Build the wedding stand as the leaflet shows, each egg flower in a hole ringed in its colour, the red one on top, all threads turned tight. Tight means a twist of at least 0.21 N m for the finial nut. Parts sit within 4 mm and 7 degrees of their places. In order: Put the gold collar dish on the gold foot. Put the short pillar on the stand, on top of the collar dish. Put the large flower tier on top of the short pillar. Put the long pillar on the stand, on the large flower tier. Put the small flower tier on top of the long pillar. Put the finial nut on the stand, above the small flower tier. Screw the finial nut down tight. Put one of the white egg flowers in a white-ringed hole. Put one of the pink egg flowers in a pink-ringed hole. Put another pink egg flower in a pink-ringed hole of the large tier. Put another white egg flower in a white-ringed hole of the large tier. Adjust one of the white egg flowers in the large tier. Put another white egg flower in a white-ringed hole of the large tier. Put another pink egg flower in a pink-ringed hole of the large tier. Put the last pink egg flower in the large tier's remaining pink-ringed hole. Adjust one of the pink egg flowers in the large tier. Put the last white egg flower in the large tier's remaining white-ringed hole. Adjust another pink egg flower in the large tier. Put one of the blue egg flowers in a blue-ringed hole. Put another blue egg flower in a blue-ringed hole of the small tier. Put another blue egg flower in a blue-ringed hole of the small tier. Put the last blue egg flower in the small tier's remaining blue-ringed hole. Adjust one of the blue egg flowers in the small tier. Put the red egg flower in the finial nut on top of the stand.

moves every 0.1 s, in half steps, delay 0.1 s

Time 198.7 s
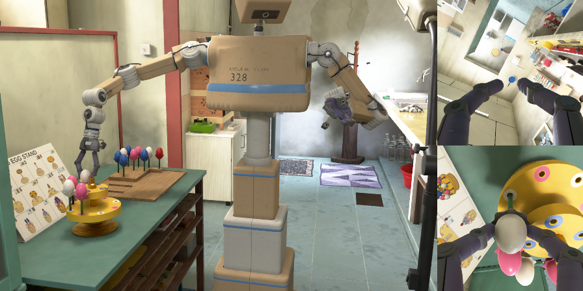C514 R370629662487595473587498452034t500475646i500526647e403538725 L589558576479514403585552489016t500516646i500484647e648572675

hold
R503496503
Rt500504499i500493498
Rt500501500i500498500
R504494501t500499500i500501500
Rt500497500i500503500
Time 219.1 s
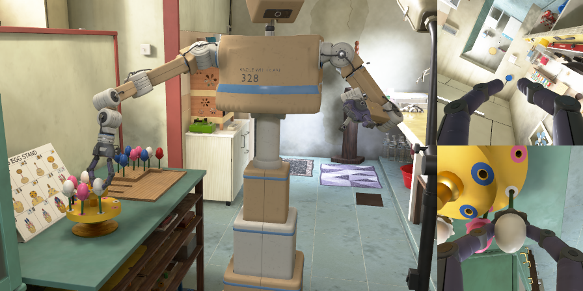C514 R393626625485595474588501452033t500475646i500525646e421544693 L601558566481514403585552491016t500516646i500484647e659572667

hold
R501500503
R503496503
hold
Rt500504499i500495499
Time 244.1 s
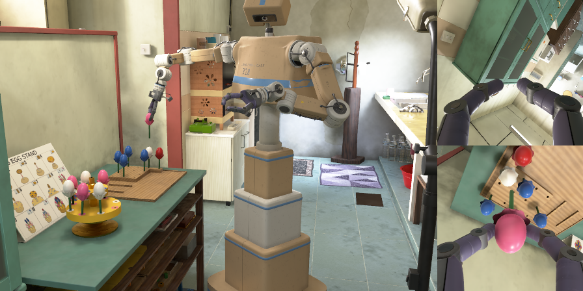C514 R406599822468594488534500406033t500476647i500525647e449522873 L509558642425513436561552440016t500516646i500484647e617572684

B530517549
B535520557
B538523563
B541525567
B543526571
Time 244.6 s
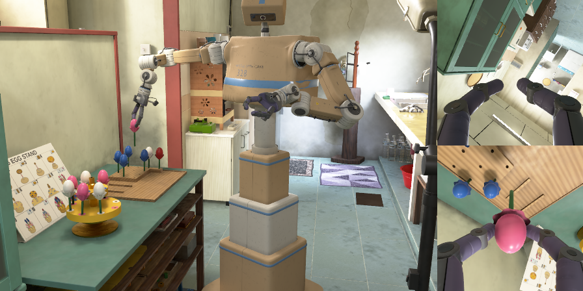C514 R395599770471594482553500415033t500476647i500525647e426522826 L533558615439514422572552454016t500516646i500484647e631572678

B543526572
B544526572
B543526570
B541525567
B537522561
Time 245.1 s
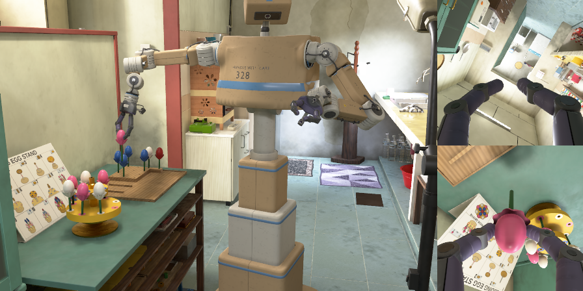C514 R398599700477594475574501432033t500476647i500525647e412522764 L572559587462514408581552474016t500516646i500484647e650572675

B533519555
B529517548
B524514539
B518510529
B512507519
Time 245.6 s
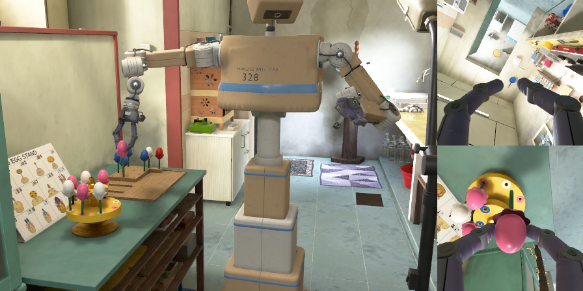C514 R410599655481594472585501447033t500476647i500525647e412522724 L602559575479514403585552489016t500516646i500484647e661572675

B505503508
hold
hold
hold
hold
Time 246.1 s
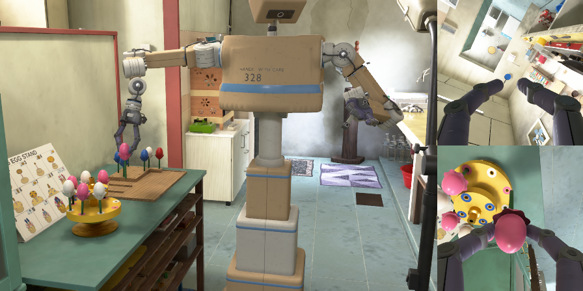C514 R412599650482594471586500449033t500476647i500525647e413522720 L606558575482513403585552491016t500516646i500484647e662572675

hold
hold
hold
hold
hold
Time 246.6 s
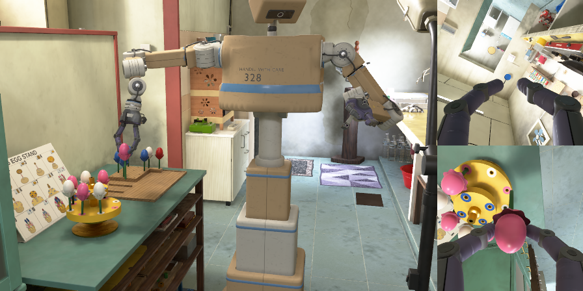C514 R412599649482594471586501449033t500476647i500525647e413522720 L606558574482514403585552491016t500516646i500484647e662572675

R491518489
R479540476503498499500
R469560466504496499500
R464572458504494499500
R469560466
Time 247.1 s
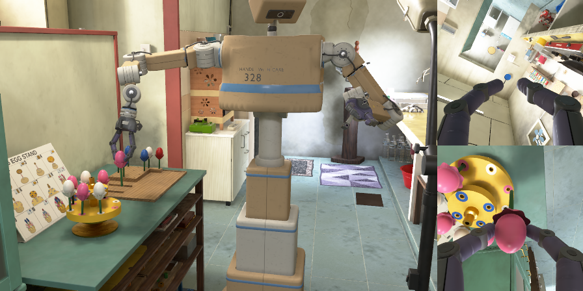C514 R407609643484595473587501450033t500476647i500525647e415528712 L606558574482514403585552491016t500516646i500484647e662572675

R480540478502498501500
R491518490
R498504499
hold
hold
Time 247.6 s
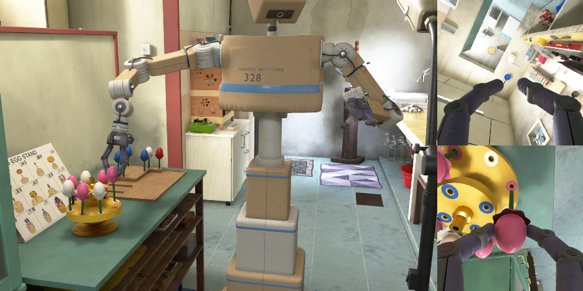C514 R403617639485595474588501452033t500476647i500525647e417530707 L606558574482514403585552491016t500516646i500484647e662572675

hold
hold
R502496501
hold
R502496501
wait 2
R503508503498500499500
R502518505
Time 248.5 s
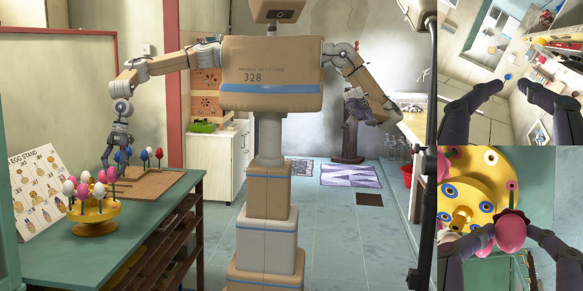C514 R403618638485595474588501452033t500476647i500525647e417531707 L606558574482514403585552491016t500516646i500484647e662572675

R500522506
R501520503
R501520503
R503522503
R503522503
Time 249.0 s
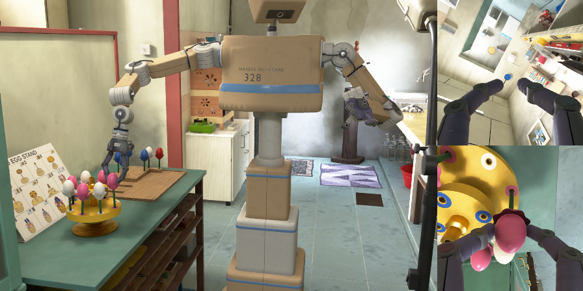C514 R402625639485595474588501452033t500476647i500525647e418534706 L606558574482514403585552491016t500516646i500484647e662572675

R502520501
R501512503
hold
hold
hold
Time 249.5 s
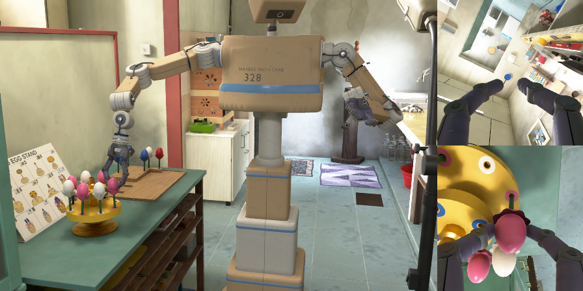C514 R402629639485595474588501452033t500476647i500525647e419536706 L606558574482514403585552491016t500516646i500484647e662572675

Rt500506498i500492498
R502494501t500502499i500497499
Rt500499500i500501500
R504490501t500497500i500503500
R503470503t500495500i500505500
R501446503497500501500t500491500i500508500
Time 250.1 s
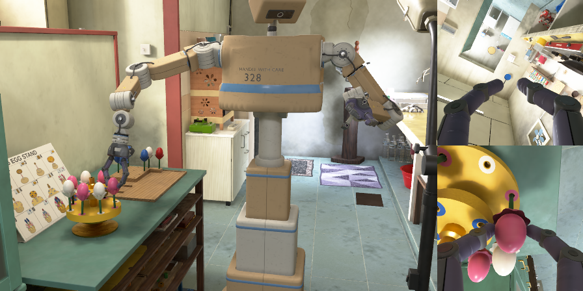C514 R403627639485595474588501452038t500473647i500528647e418534707 L606558574482514403585552491016t500516646i500484647e662572675

R502418501494508504500t500493500i500505500
R495404496489516509500t500496500
R463432477485520512500
R431476455483522511500t500500499
R417506444484522509500
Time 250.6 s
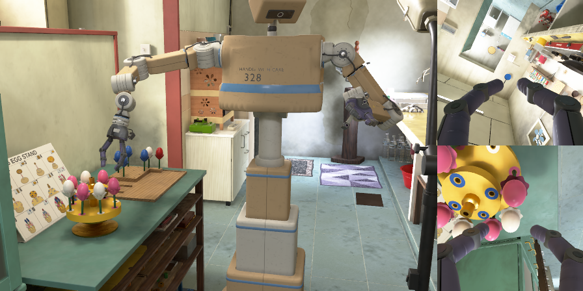C514 R397609635475591467581501442050t500466647i500533647e416529709 L606558575482513403585552491016t500516646i500484647e662572675

R421520448486518510500e522518448
R441520463490512509500
R462510476491508508500
R484504492494506504500
R497498501
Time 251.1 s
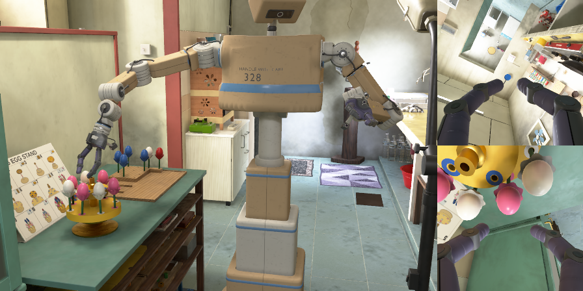C514 R380614624465586462573500432050t500466646i500533647e420533700 L605558574482514403585552491016t500516646i500484647e662572675

hold
hold
R501520503
R501540503
R501546503
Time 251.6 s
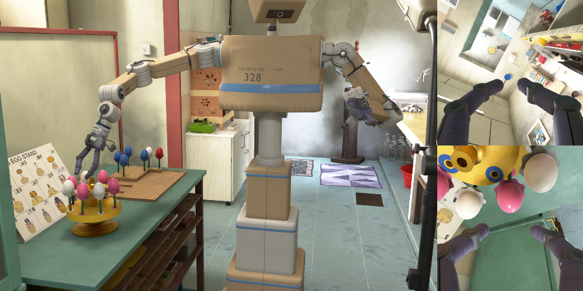C514 R380617624464586462572500431050t500466646i500533647e422536698 L606558574482514403585552491016t500516646i500484647e662572675

R501546503
R503542503
R503532503
R503516503
hold
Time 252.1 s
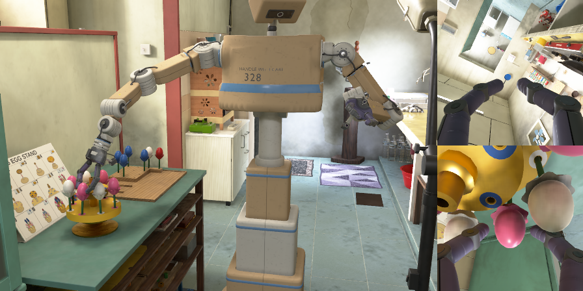C514 R379629624464586462572500431050t500466646i500533647e426542695 L606558574482514403585552491016t500516646i500484647e662572675

hold
R503496503
hold
hold
R503496503
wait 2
Rt500511500i500487499
R503496503
Rt500511500i500487499
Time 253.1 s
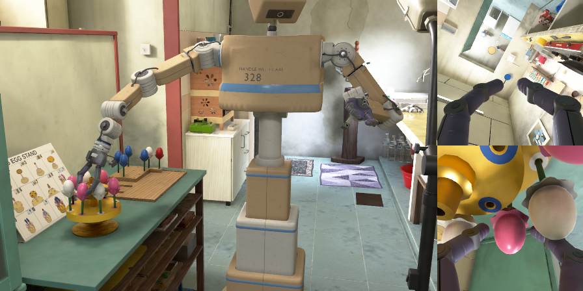C514 R379629624464585462572500431040t500471646i500528647e426542695 L606558574482514403585552491016t500516646i500484647e662572675

Rt500501500i500497499
Rt500503499i500493498
Rt500504498i500492497
R499496502503500499500t500507498i500491497
R498496499504500495500i500491498
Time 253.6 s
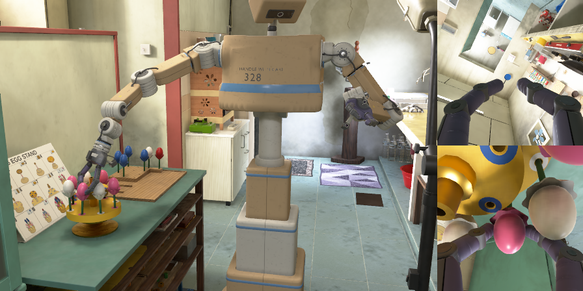C514 R379629624464586463572500431034t500474646i500524646e426542694 L606558574482514403585552491016t500516646i500484647e662572675

R498498499504500493500
R496496499506500494500
R496498499504500495500t500506499e550504439
R499498497502500494500e542508457
R500492500504500495500e528508474
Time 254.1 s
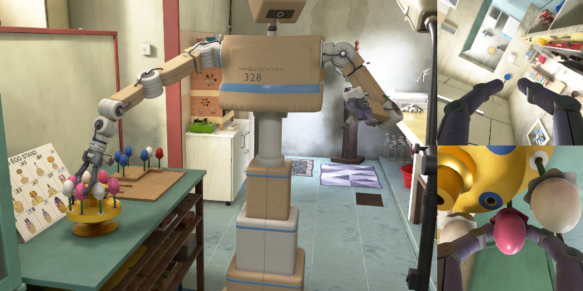C514 R378629623469589466572498431033t500474646i500524647e436542682 L606558574482514403585552491016t500516646i500484647e662572675

Re515506486
R502494505
hold
hold
Ri500492498
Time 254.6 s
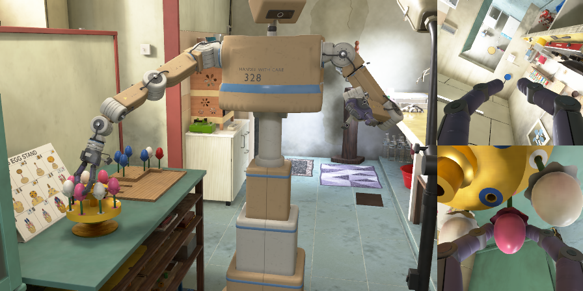C514 R377629623471590467572498431033t500474646i500524647e437543681 L606558574482514403585552491016t500516646i500484647e662572675

Rt500502499i500496499
Rt500499500i500501500
Rt500497500i500503500
Rt500497500i500504500
hold
Rt500499500
hold
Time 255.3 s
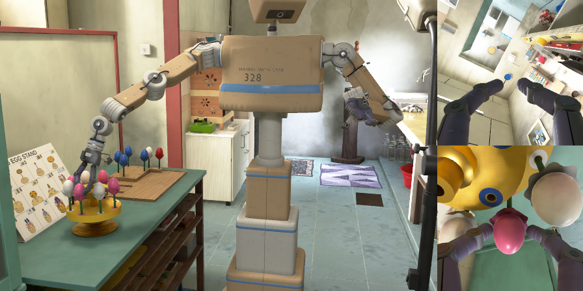C514 R377629623471590467572498431041t500470646i500528647e437543681 L606558574482514403585552491016t500516646i500484647e662572675

hold
hold
Rt500498500i500502500
R504494506t500496500i500504500
R504492506i500504500
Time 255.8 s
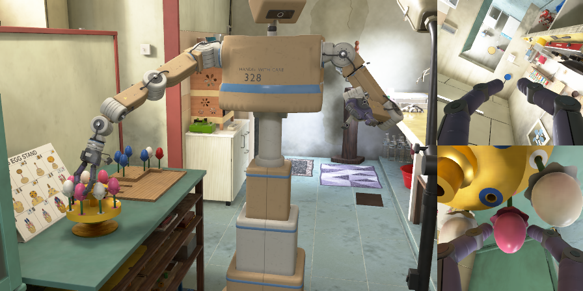C514 R377629623471590467572498431045t500469646i500530647e437542681 L606558574482514403585552491016t500516646i500484647e662572675

R502488505e509502492
R502474505e500488494
R506462506e473470512
R506436506503496499500e443448544
R508404507504488499500e432436557
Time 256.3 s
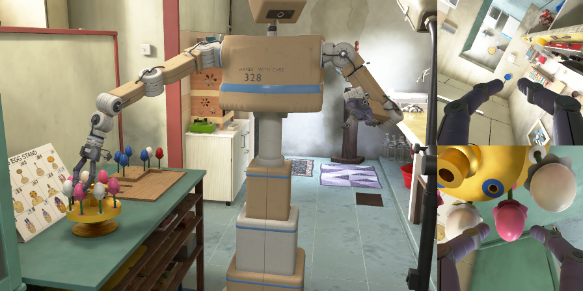C514 R377621622471590467573499432049t500467646i500533647e430536685 L606559574482514403585552491016t500516646i500484647e662572675

R525416521503482499500
R548452538503478497500
R555490542503482497500
R547508535503488497500
R531510521501492496500
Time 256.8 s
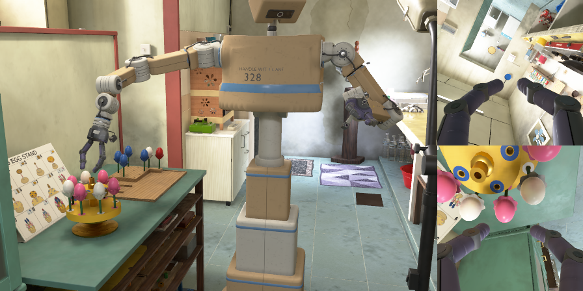C514 R387611630476591466583500444049t500467646i500533647e418529704 L606558574482513403585552491016t500516646i500484647e662572675

R514504509
hold
hold
hold
R503496503 B498499497
B492497488
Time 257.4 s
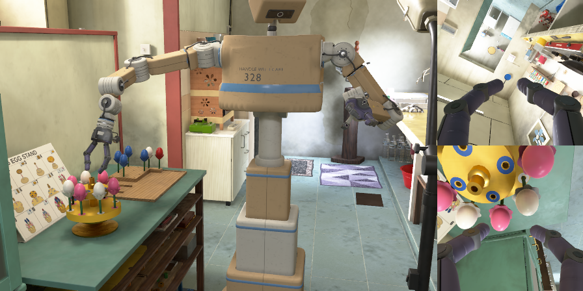C514 R388612631478591466584499445049t500467646i500533647e417529706 L605558574482514403585552491016t500516646i500484647e662572675

R502496505 B484494476
B476492464
B468489453
B462487444
B456486435
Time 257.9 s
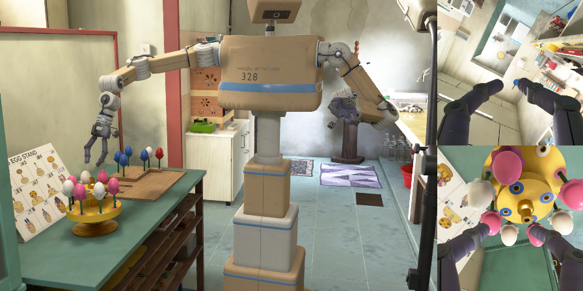C514 R377611666474591469576500435049t500467646i500533647e415529742 L586558582469514406583552481016t500516646i500484647e653572675

B452486430
B448484425
B447484422
B447484421
B450484426
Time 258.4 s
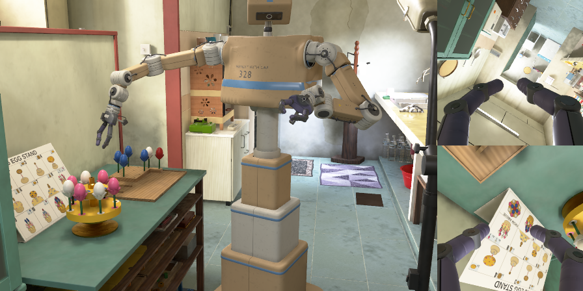C514 R369612745467591477555499417049t500467646i500533647e427529807 L547558607445513417575552459016t500516646i500484647e638572678

B451484428
B456486436
B461488443
B467489451
B475492463
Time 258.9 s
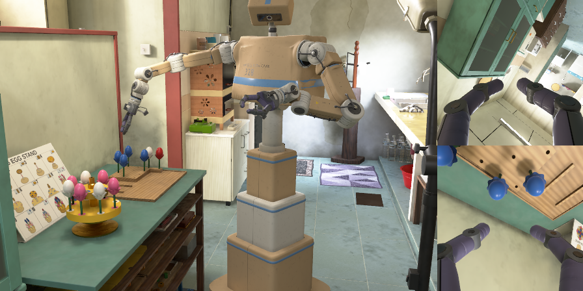C514 R381611814462591486533499406049t500467646i500533647e451529858 L520558637427513433562552442016t500516646i500484647e625572683

B483494475
B492497487
hold
hold
hold
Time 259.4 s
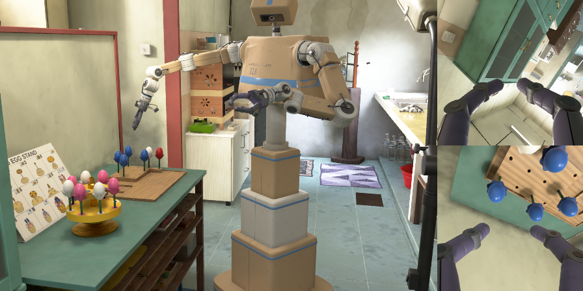C514 R387612831461591488527499404049t500467646i500533647e457529867 L513559645423514438559552438016t500516646i500484647e622572685

hold
hold
hold
hold
R504498499
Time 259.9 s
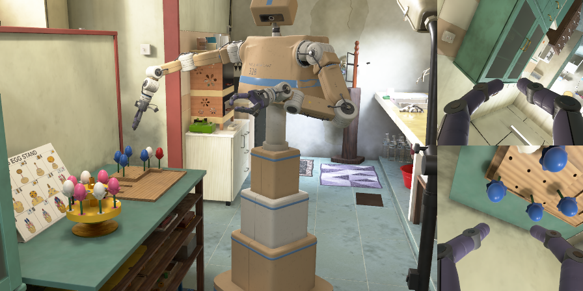C514 R387611831461591488527499404049t500467646i500533647e457529868 L514558646423514438559552438016t500516646i500484647e623572685

R518508498500494500500
R530524498501488498500
R547540497503482497500
R559552495503478497500
R559554493501476496500
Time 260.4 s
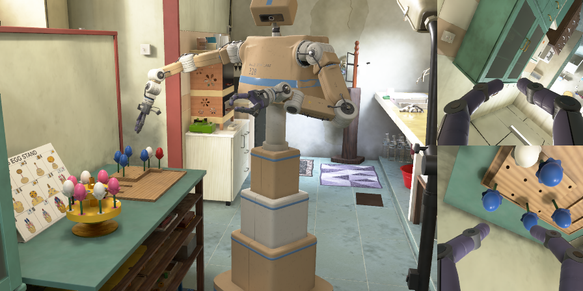C514 R394619830464592486537500407049t500467646i500533647e459532871 L514558645423514438559552438016t500516646i500484647e623572685

R555550493501478498500
R544538496501484498500
R530524498501488498500
R518510498
hold
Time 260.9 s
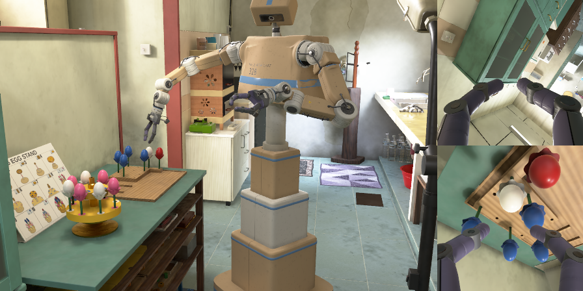C514 R405630829469593482551500414049t500467646i500533647e461535874 L514558645423514438559552438016t500516646i500484647e623572685

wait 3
R502496501
R501496503
hold
R502496501
hold
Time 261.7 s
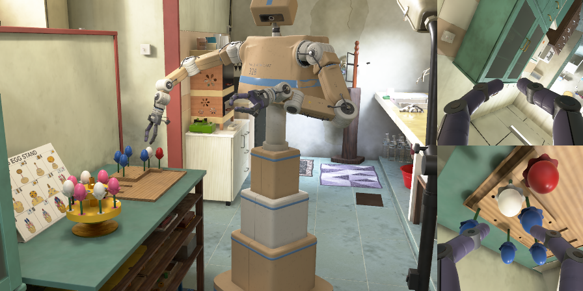C514 R405630829469593482551500414049t500467646i500533647e462535874 L514558645423514438559552438016t500516646i500484647e623572685

hold
R504516501
R503536503
R503546503
R504546501
R504540499
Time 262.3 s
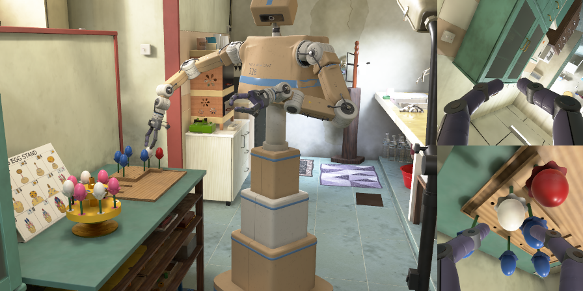C514 R405640829469593482551500414049t500467646i500533647e462540870 L514558645423514438559552438016t500516646i500484647e623572685

R503530499
R504518501
hold
hold
hold
Rt500512500i500488500
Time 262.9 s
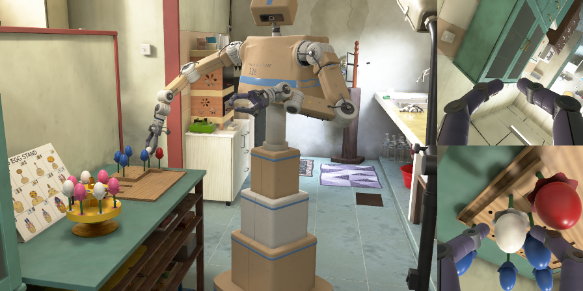C514 R405645829469593482551500414049t500467646i500533647e462543868 L514558645423514438559552438016t500516646i500484647e623572685

hold
Rt500512500i500487500
Rt500502499i500496498
Rt500504498i500491497
hold
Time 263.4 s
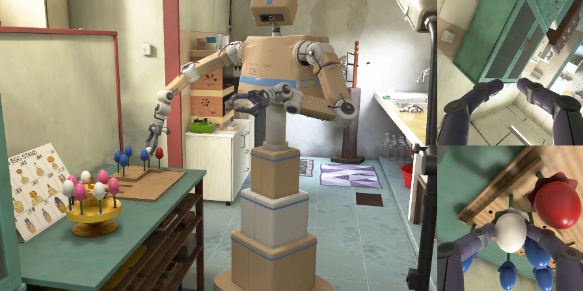C514 R405645830469593482551500414034t500474646i500525647e462543868 L514558645423514438559552438016t500516646i500484647e623572685

R503484499t500508498i500490497
R503462499
R502432501498502499500
R502408501499508497500
R501392503501512498500
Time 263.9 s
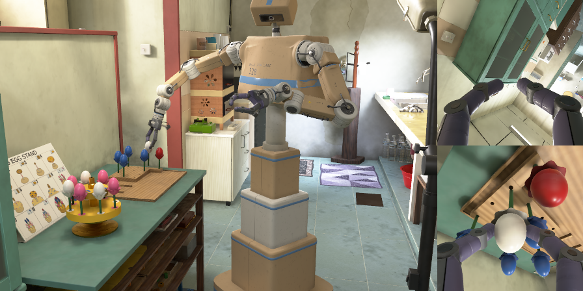C514 R405632829469593482549500413033t500475646i500525647e462536874 L514558645423514438559552438016t500516646i500484647e623572685

R499380502501514498500
R499382502501514496500e495448513
R499392502501514496500
R499406502501512498500
R499434502501508498500
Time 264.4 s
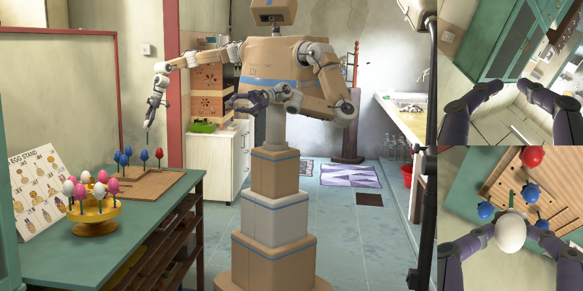C514 R405603830467594486538500407033t500475646i500525647e462524879 L514558645423514438559552438016t500516646i500484647e623572685

R502460501
R502480501501502498500
hold
hold
hold
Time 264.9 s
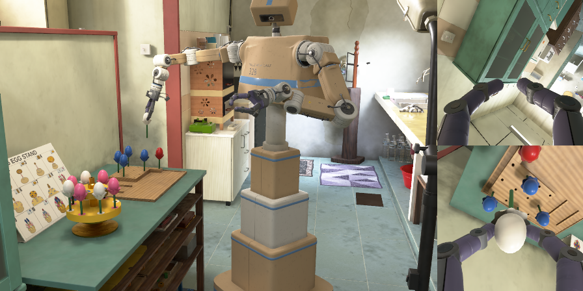C514 R404599831468594487536499407033t500475646i500525647e461523879 L514558645423514438559552438016t500516646i500484647e623572685

hold
hold
R505498498
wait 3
B501500502
B506502511
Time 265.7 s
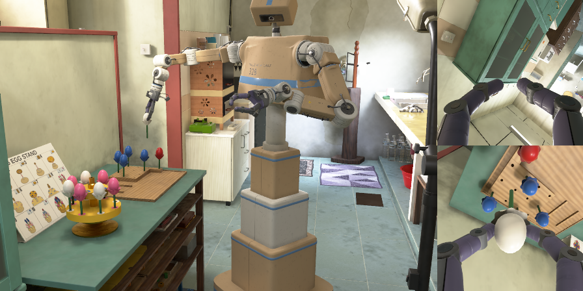C514 R404599830468594487536499407033t500475646i500525647e461523878 L514558645423514438559552438016t500516646i500484647e623572685

B513505522
B520509534
B526511545
B531513553
B536516562
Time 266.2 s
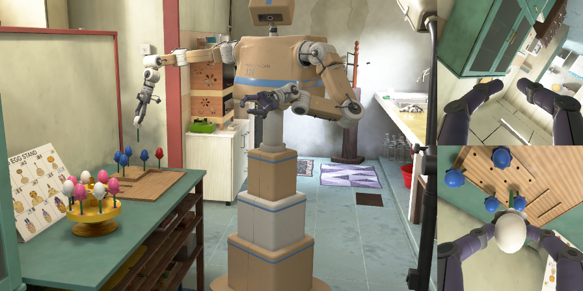C514 R394599795471594483549499413033t500475646i500525647e443523851 L528559628432514428567552447016t500516646i500484647e630572682

B539518568
B541519572
B542519574
B543520576
B542520574
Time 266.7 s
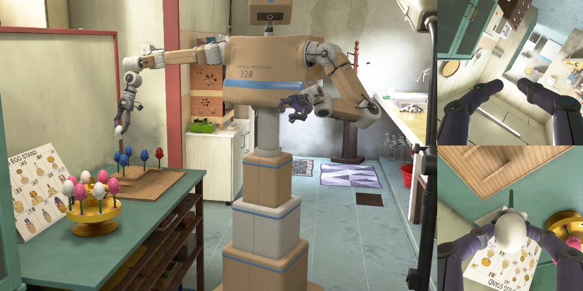C514 R388599726476594476570499429033t500475646i500525647e421523793 L562558601454514412579552467016t500516646i500484647e647572680

B541519571
B538516565
B533514557
B528512548
B521509537
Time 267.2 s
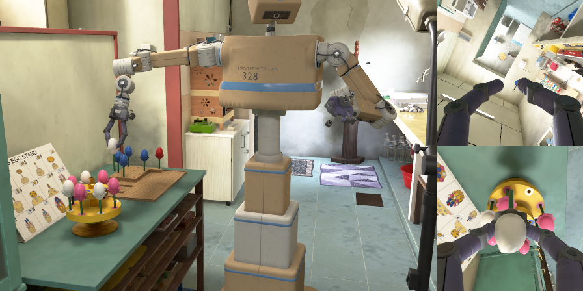C514 R398599667482594471585500447033t500475646i500525647e414523740 L597559585475514404584552486016t500516646i500484647e660572682

B515507527
R501496504 B509504515
hold
hold
hold
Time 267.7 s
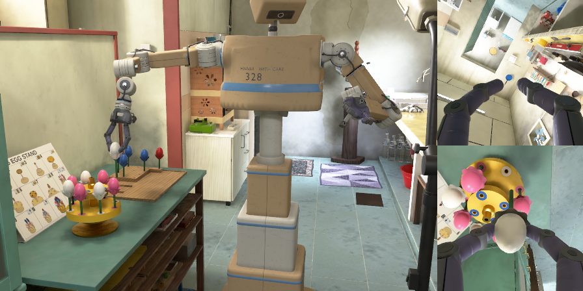C514 R402599654484594470588499452033t500475646i500525647e415522728 L605558583480513403585552490016t500516646i500484647e663572683

hold
hold
hold
hold
hold
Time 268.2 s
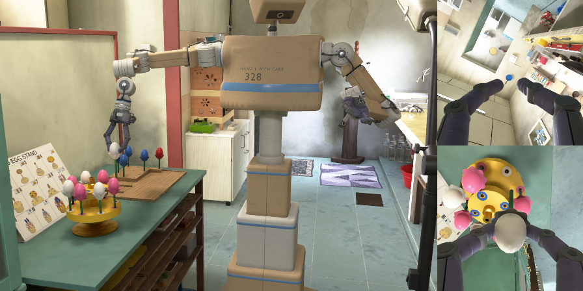C514 R402599654484594470588499452033t500475646i500525647e415523727 L605558583480514403585552490016t500516646i500484647e663572683

R496516505500508500500
R492540506503518499500
R492560506503526499500
R492570506503530499500 L502498501
R496558505503524499500
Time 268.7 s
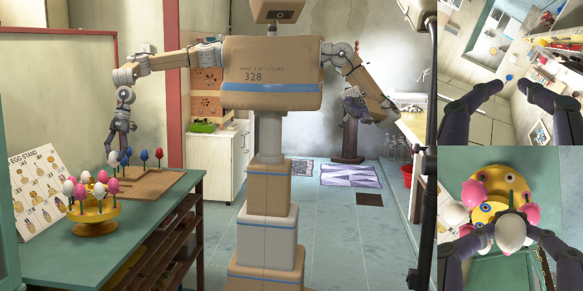C514 R400611655480595475578499437033t500475646i500525647e416528724 L605558583480514403585552490016t500516646i500484647e663572683

R501540503502516501500
R505518504500510500500
R503504503
hold
hold
